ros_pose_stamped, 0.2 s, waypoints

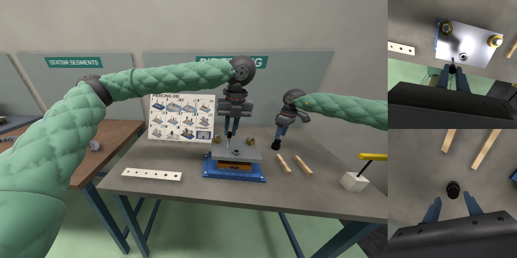R 831 -363 90, 0 -1 -100, -68 73 -1, 54. L 591 -55 224, -1 1 -100, 5 -100 -1, 17. Base. Camera 154 11 472, 86 14 -49, 16 -99 0
right_pose: {position: {x: 0.8307, y: -0.3627, z: 0.0901}, orientation: {x: -0.365, y: 0.931, z: -0.004, w: 0.000}}
right_gripper: {position: 0.0538}
left_pose: {position: {x: 0.5908, y: -0.0552, z: 0.2239}, orientation: {x: -1.000, y: -0.023, z: 0.003, w: 0.004}}
left_gripper: {position: 0.0168}
base: {forward: 0.0000, left: 0.0000, turn_left: 0.000}

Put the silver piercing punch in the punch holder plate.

right_pose: {position: {x: 0.8307, y: -0.3625, z: 0.0905}, orientation: {x: -0.365, y: 0.931, z: -0.005, w: 0.000}}
left_pose: {position: {x: 0.5993, y: -0.0873, z: 0.2260}, orientation: {x: -1.000, y: -0.023, z: 0.000, w: 0.001}}
left_gripper: {position: 0.0000}
